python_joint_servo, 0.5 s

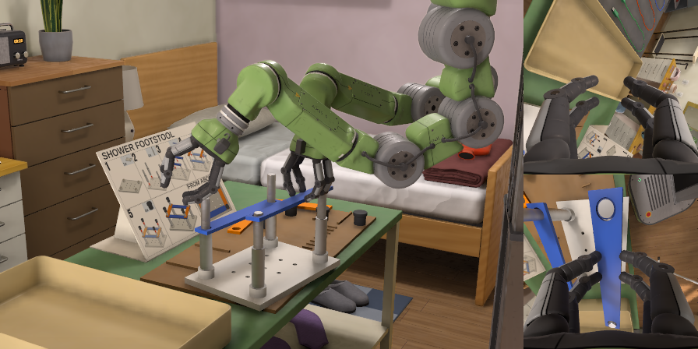R joints -47 -22 86 46 122 137 17, 386 90 220, 12 -4 -99, -91 41 -12, 24, tips 19 -20 145, 18 20 145, -18 20 146, -18 -22 146. L joints 25 -16 67 76 33 -106 -152, 564 429 318, 58 28 -77, 73 25 64, 35, tips 18 26 147, 18 -26 147, -18 -26 146, -18 25 146. Torso joints 828. Base. Camera 74 1671 741, 24 -93 -29, -97 -26 1
right.servo_j([-0.819, -0.377, 1.496, 0.807, 2.126, 2.387, 0.302])
right.gripper.move(0.024)
right.move_thumb(0.019, -0.020, 0.145)
right.move_index(0.018, 0.020, 0.145)
right.move_middle(-0.018, 0.020, 0.146)
right.move_ring(-0.018, -0.022, 0.146)
left.servo_j([0.442, -0.271, 1.162, 1.333, 0.578, -1.845, -2.647])
left.gripper.move(0.035)
left.move_thumb(0.018, 0.026, 0.147)
left.move_index(0.018, -0.026, 0.147)
left.move_middle(-0.018, -0.026, 0.146)
left.move_ring(-0.018, 0.025, 0.146)
torso.move(0.828)
base.move(0.000, 0.000, 0.000)

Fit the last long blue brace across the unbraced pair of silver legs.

right.servo_j([-0.816, -0.356, 1.322, 0.875, 2.230, 2.237, 0.412])
right.gripper.move(0.009)
right.move_thumb(0.019, 0.010, 0.128)
right.move_index(0.018, -0.016, 0.128)
right.move_middle(-0.018, -0.020, 0.125)
right.move_ring(-0.018, 0.026, 0.110)
left.servo_j([0.441, -0.270, 1.161, 1.332, 0.577, -1.845, -2.647])
left.move_index(0.018, -0.026, 0.146)
left.move_middle(-0.018, -0.026, 0.147)
left.move_ring(-0.018, 0.025, 0.147)
